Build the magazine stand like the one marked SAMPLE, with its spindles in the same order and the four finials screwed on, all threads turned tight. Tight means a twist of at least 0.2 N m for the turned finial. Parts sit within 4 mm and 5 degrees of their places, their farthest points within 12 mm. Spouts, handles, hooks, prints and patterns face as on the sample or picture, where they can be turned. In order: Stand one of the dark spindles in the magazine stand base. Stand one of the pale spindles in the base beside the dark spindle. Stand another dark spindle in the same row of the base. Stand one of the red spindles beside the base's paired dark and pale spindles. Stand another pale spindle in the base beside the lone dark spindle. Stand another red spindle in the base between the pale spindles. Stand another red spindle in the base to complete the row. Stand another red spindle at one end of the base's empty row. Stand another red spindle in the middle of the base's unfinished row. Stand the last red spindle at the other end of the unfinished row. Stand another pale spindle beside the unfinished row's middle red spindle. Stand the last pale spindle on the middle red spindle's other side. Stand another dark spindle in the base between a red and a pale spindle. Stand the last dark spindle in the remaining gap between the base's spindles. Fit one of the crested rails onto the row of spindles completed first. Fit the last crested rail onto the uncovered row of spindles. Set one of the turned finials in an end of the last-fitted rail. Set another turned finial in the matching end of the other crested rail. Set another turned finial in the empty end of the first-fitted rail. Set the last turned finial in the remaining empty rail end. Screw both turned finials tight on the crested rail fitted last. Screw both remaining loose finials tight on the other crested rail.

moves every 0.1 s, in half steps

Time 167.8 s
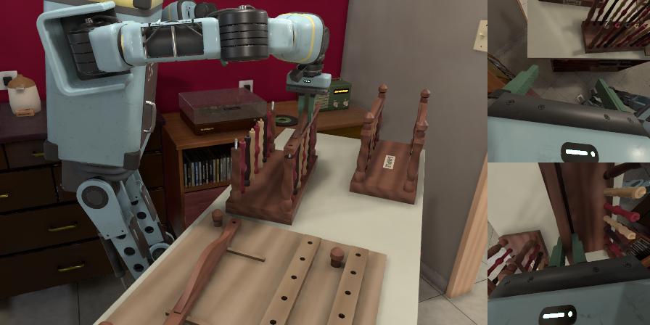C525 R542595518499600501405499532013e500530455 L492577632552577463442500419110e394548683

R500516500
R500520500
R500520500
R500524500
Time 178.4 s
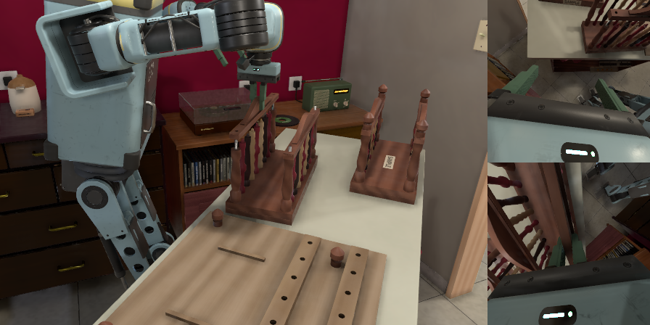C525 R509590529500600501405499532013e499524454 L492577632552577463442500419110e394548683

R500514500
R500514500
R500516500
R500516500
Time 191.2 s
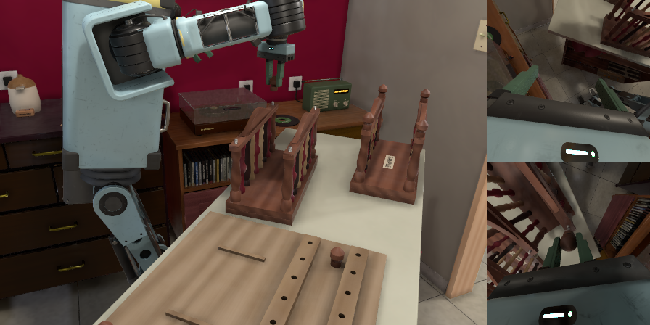C525 R523583571499600500422499562028e521522495 L462577647561577481470500405110e353548665

hold
R500512500498500500500
R500524500496500503500
R500534500
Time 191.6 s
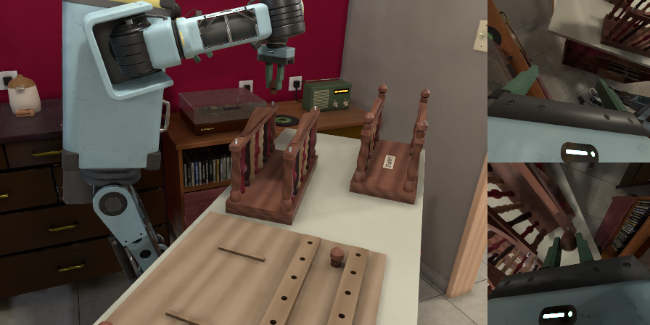C525 R523586571498600499422500562028e521524496 L462577647561577481470500405110e353548665

R502532500
R500528500
R500522500500494500500
R500516500502460500500e500504502
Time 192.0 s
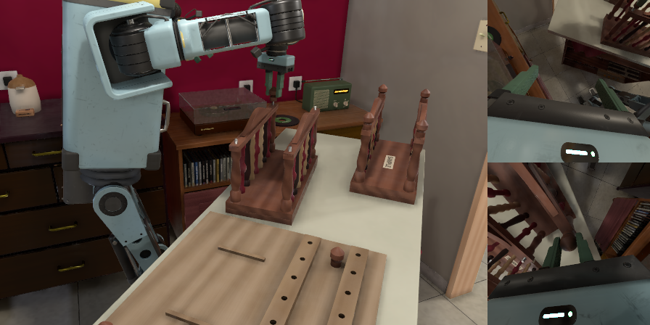C525 R523592571498600498419499558028e522527496 L462577647561577481470500405110e353548665

R500510500502426502500
R500506500500410502500
R500506500500412502500
R500506500500444500500
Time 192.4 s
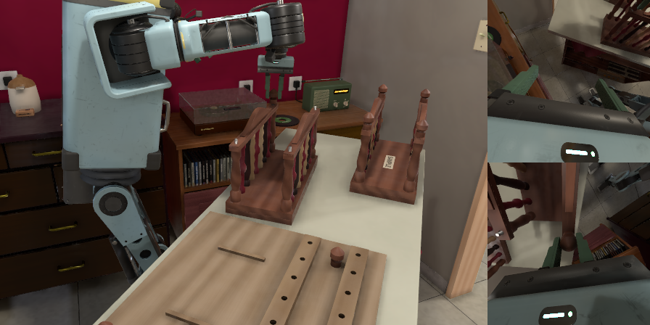C525 R523594571498600498400498500028e522529497 L462577647561577480470500405110e353548665

R500506500502480500500
hold
hold
hold
R502504500500500500516
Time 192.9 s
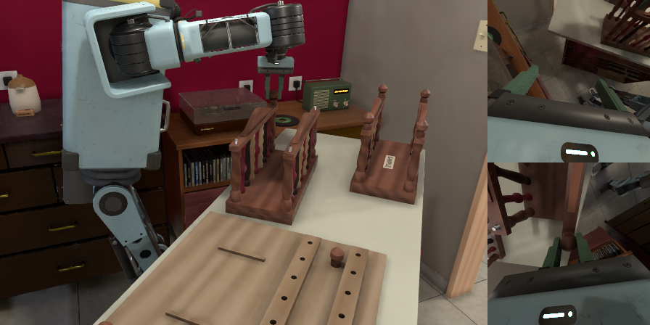C525 R523594571498600499400498497028e522529496 L462577647561577481470500405110e353548665

hold
hold
hold
hold
hold
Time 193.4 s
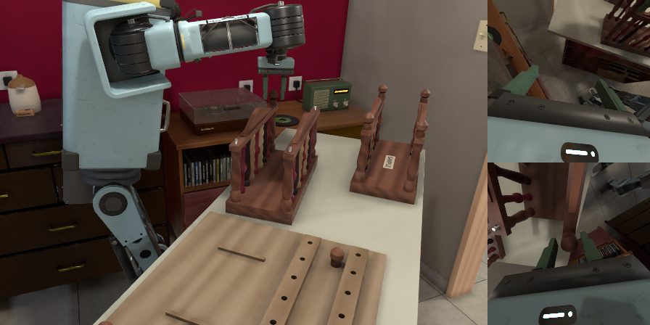C525 R523594571498600499400498497044e522530496 L462577647561577480470500405110e353548665

R500490500
R500478498
R500460492
R502448479500498500500
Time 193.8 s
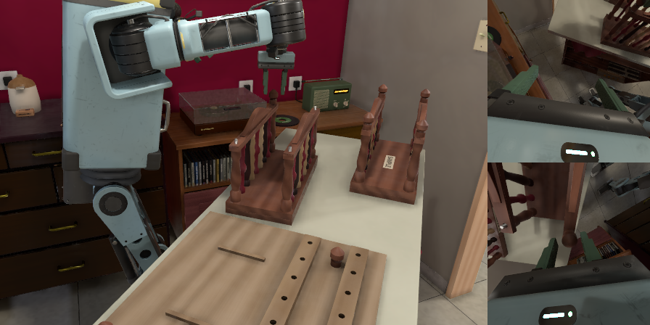C525 R524588570498600499400498497044e522527495 L462577647561577480470500405110e353548665

R508448451500494500500
R515458425500490500506
R521472404500484502500
R521482397500478502500
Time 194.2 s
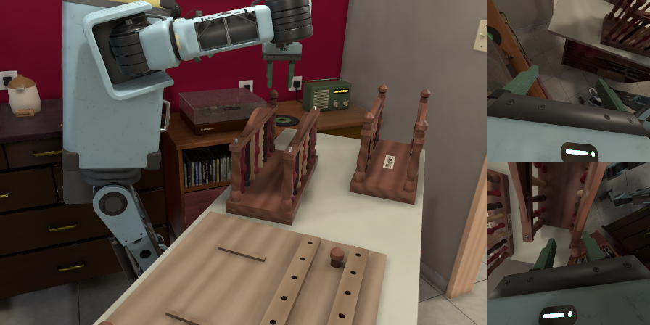C525 R527580553498600499401498487050e523523480 L462577647561577480470500405110e353548665

R522494393498476500500e497496398
R521502394498478500500
R521508394500478500500
R523512395500476500500
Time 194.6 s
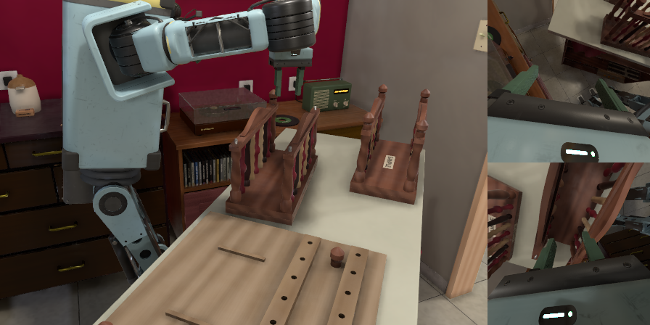C525 R531580534499600499404499473050e522524458 L462577647561577480470500405110e353548665

R523516395500476500500
R521520395500478500500
R521524395500478500500e463518412
R521528397500476500500e458518417
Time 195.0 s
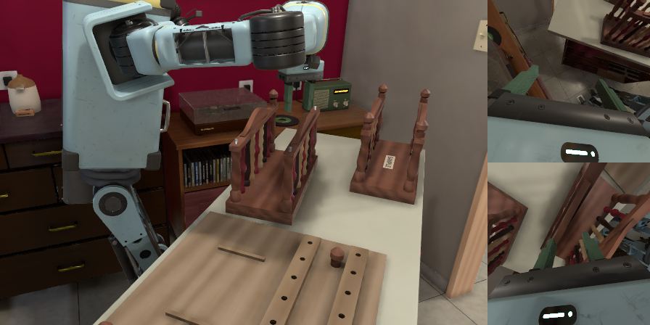C525 R536585508499600499411499454050e515529438 L462577647561577480470500405110e353548665

R521530397500476500500e455522422
R521532397500478500500e452524428
R520538400498478500500
R520538400500476498500
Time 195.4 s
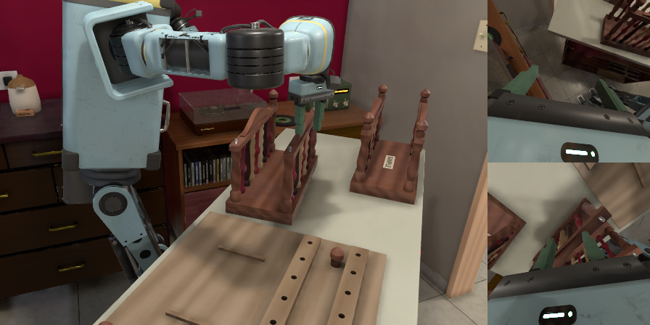C525 R540592489499600500419499442050e505534422 L462577647561577480470500405110e353548665

R520542400500476500500
R520542402500476500500
R519544404500476500500
R518546402500476500500
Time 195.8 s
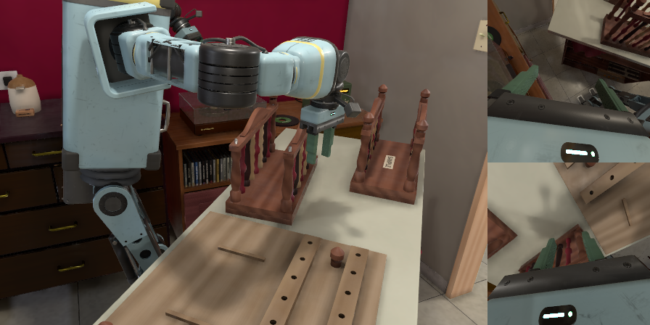C525 R544602466499600500432500427050e494539411 L462577647561577480470500405110e353548665

R519548404500478500500
R519548404500478498500
R517552406500476498500
R518554408500476500500
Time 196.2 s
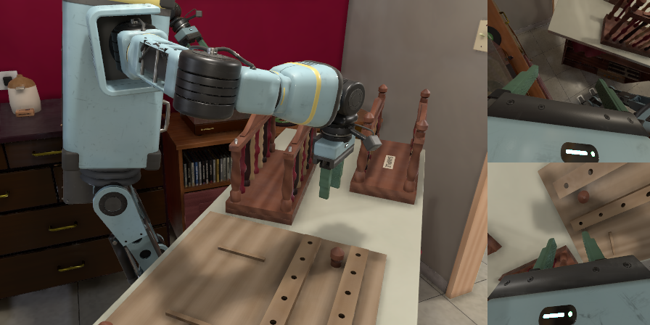C525 R548611448500600501444500417050e486541405 L462577647561577480470500405110e353548665

R516560413500480500500
R516564421500484500500
R510564441500488500500
R507558464
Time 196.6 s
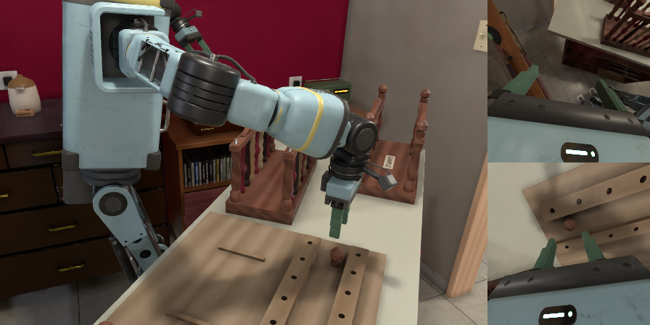C525 R551626431499600501455500411050e485543405 L462577647561577481470500405110e353548665

R503544485
R501528496
R498514498
R500504500
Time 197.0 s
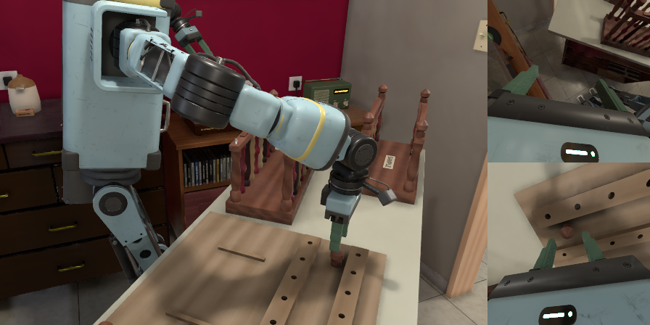C525 R551632429499600501455501411050e486544406 L462577647561577481470500405110e353548665

hold
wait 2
R500510502500498500500
R502522502
R502538502e517502511
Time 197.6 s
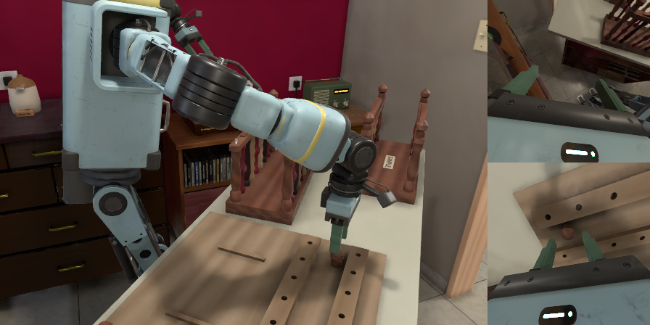C525 R551633430499600501455501410050e487545406 L462577647561577481470500405110e353548665

R502548502498500498500e521504514
R502542500
R500528500
R498514500
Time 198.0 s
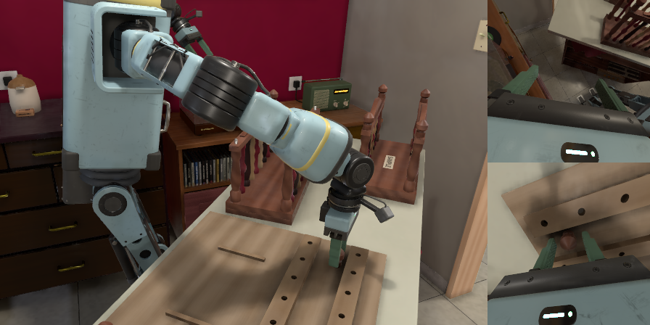C525 R552642430500600500455500410050e491546409 L462577647561577480470500405110e353549665

hold
hold
R500500500500500500460
R500500500500500500460
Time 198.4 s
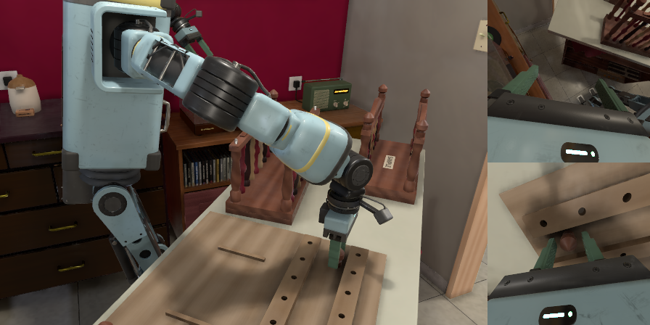C525 R551643430500600500455500410042e491546409 L462577647561577480470500405110e353549665

R500500500500500500460
R500498500500500500471
hold
hold
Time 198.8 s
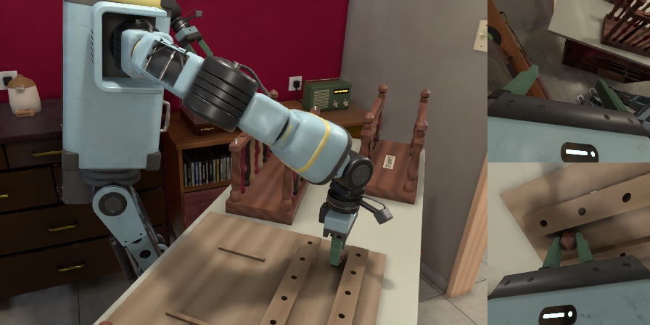C525 R551643430500600500455500410028e491546409 L462577647561577480470500405110e353549665

hold
R500492500
R500480502
R502460508
R502444520
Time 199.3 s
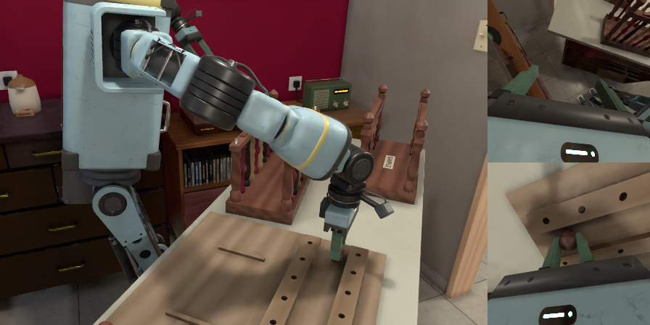C525 R552638431500600500455500410028e489545408 L462577647561577480470500405110e353549665

R503434544
R504430569
R503434583500500502500
R502442589
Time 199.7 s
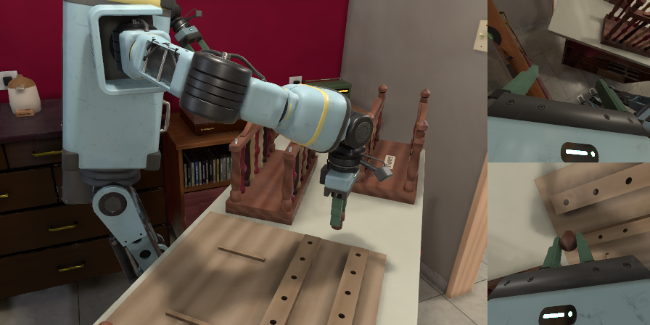C525 R552624443500600500455500410028e490543408 L462577647561577481470500405110e353549665

R503448593
R504452595e539484531
R504454599
R504454599
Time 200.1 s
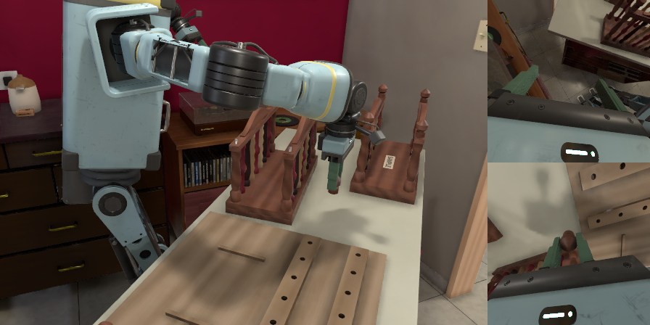C525 R553613464500600500456500410028e498540414 L462577647561577481470500405110e353549665

R502456598
R502454598
R504454599
R504454599e546476562
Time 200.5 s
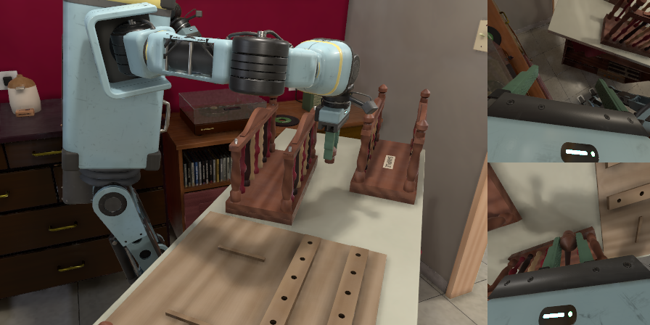C525 R554603484499600500456500410028e508537425 L462577647561577481470500405110e353549665

R502452598e542472565
R504450595500500498500
R504452595
R504450595
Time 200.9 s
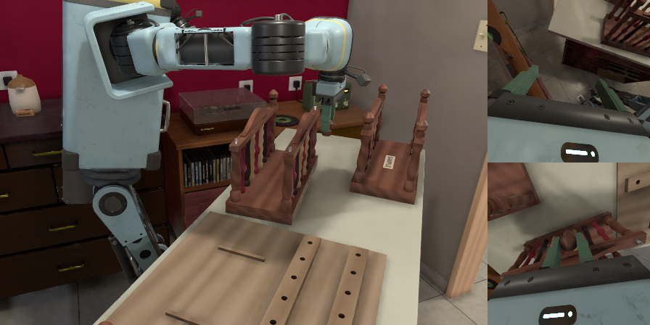C525 R554594503500600499456499410028e516531439 L462577647561577481470500405110e353548665

R502450596
R502450596
R502452596
R504454597e515470591
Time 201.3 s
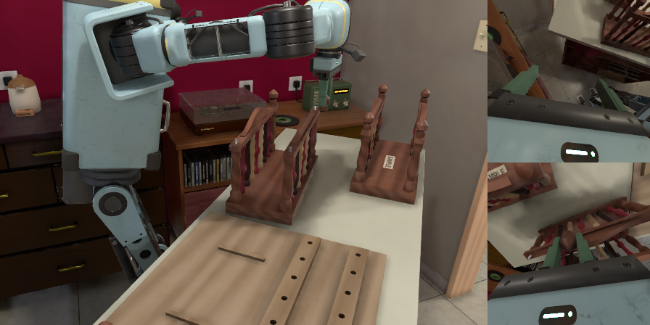C525 R555584523500600499456499410028e522527457 L462577647561577481470500405110e353548665

R503460600
R503466602
R503484602
R503498600
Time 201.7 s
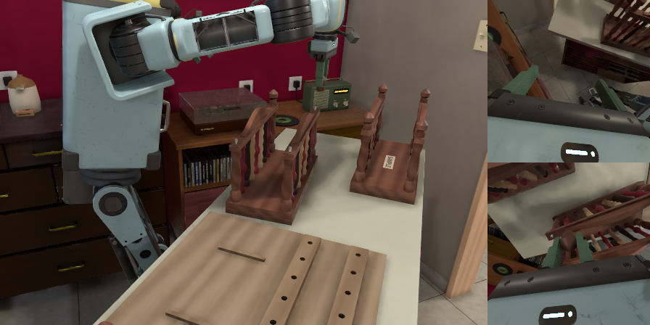C525 R556576547500600499456499410028e523523478 L462577647561577481470500405110e353548665

R501518582
R502532559
R502534530
R502526512
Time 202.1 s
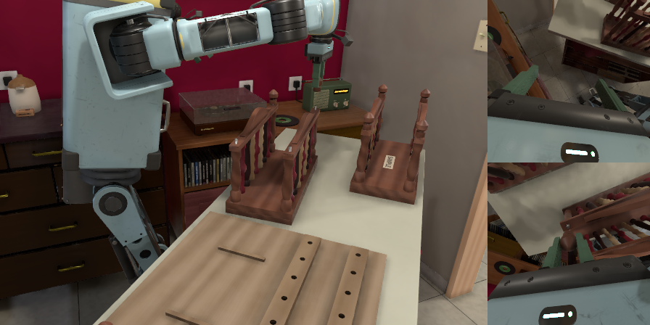C525 R556581561500600499456499410028e523526492 L462577647561577480470500405110e353548665

R502516502
R500508500
hold
hold
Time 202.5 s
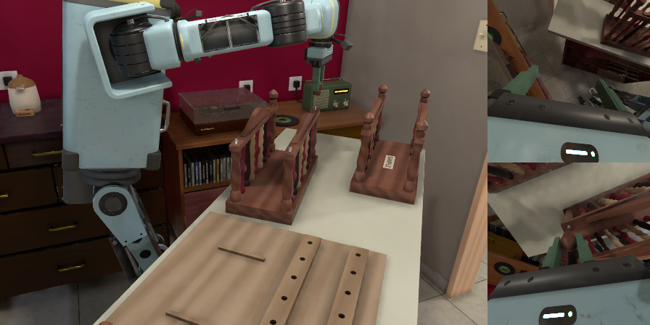C525 R556583561500600499456500410028e523527492 L462577647561577481470500405110e353548665

hold
R500512498
R498524498
R498532498
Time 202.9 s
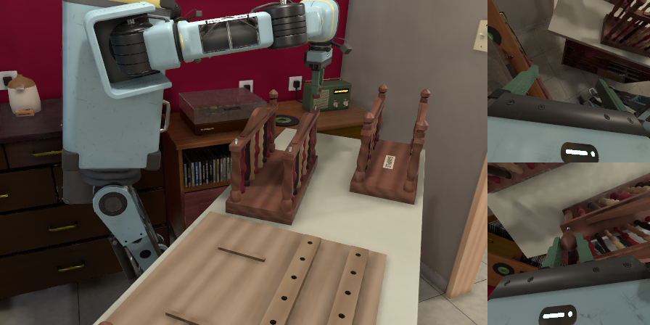C525 R556586561500600500456499410028e523529492 L462577647561577480470500405110e353548665

R500532500
R502528500
R500522500500492500500
R500516500500460500500
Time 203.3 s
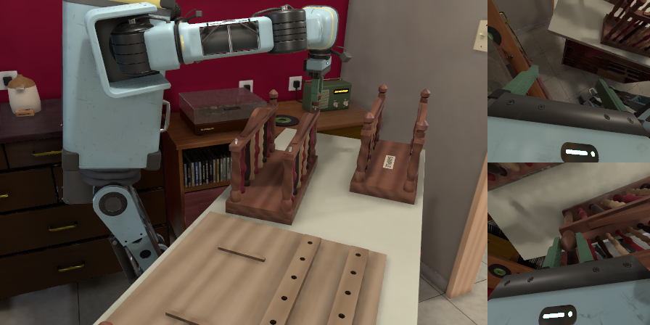C525 R556592561500600499461499408028e523532492 L462577647561577480470500405110e353548665

R500510500500426500500
R500506500500410500500
R500506500498414500500
R500506500498444500500
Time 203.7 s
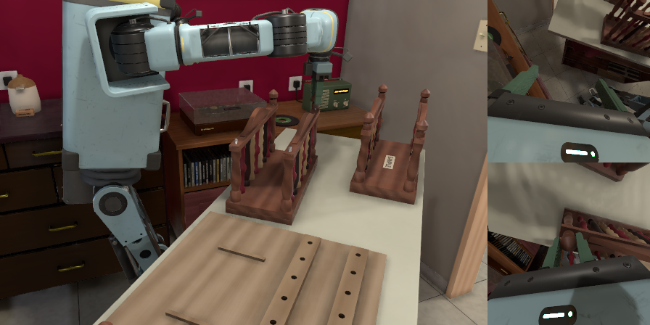C525 R556594561500600499520499402028e524534492 L462577647561577481470500405110e353548665

R500506500
R500504500
hold
hold
R500502500500500500516
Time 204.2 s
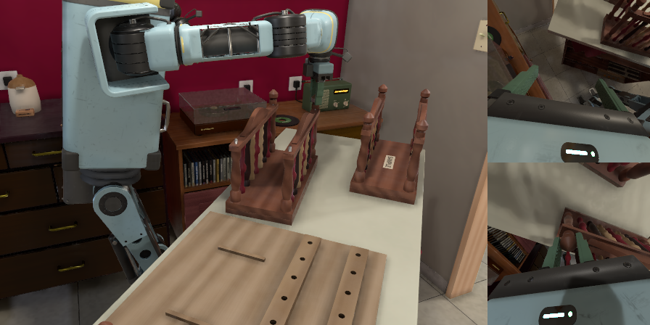C525 R556594561500600499524499403028e524534492 L462577647561577481470500405110e353548665

hold
hold
hold
hold
hold
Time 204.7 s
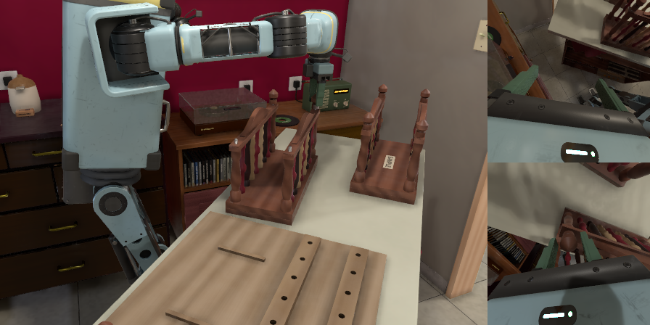C525 R556594561500600499524499403044e524534492 L462577647561577480470500405110e353548665

R500490500
R500476498
R496460491500502500500e499472488
R493450475500504500500
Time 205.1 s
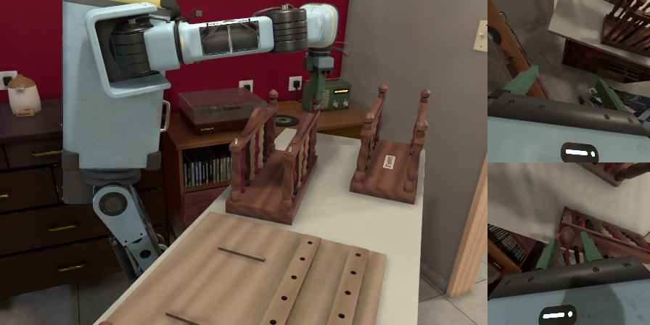C525 R556590560500600499524499403044e524531491 L462577647561577480470500405110e353548665

R490452445500512500500
R485462417500520502506
R483480397500534502500
R481494390500544500500
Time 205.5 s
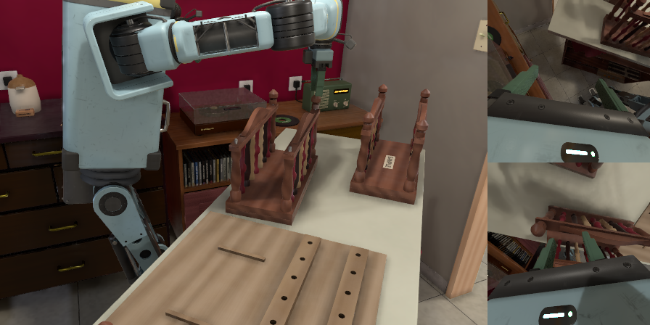C525 R552581541500600499504499400050e524526473 L462577647561577480470500405110e353548665

R481506390500552500500
R481512390500556500500e479500392
R481518390500556502500e472502396
R479522390500556502500
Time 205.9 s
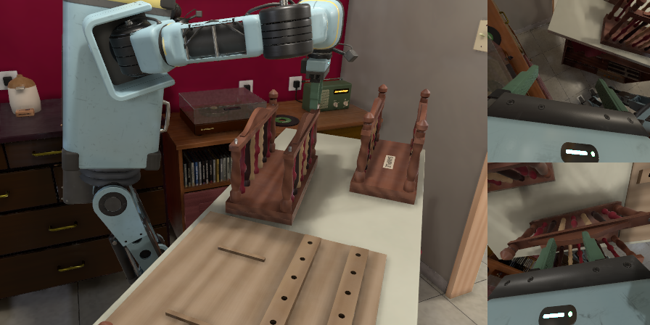C525 R548584517500600500464500407050e520526449 L462577647561577480470500405110e353549665

R481524392498556500500
R481526392498554500500
R481526392500554502500
R479526390500556502500
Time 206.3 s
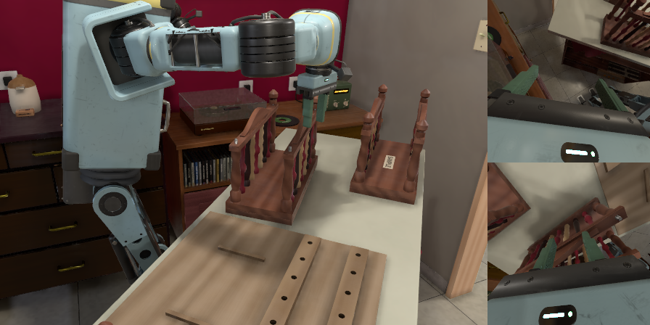C525 R544590494499600500430500429050e510531429 L462577647561577480470500405110e353548665

R481526390500556500500
R481526392498556500500
R481526392498556500500
R479526392500556500500
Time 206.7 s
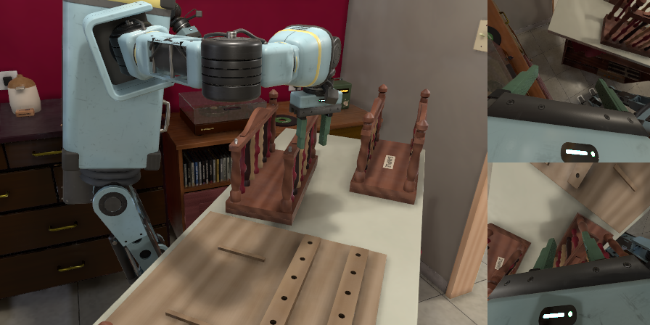C525 R539595471500600500407500464050e495536412 L462577647561577480470500405110e353548665

R479524392500554500500
R479524390500554500500
R481522390498554500500
R481522390498556500500
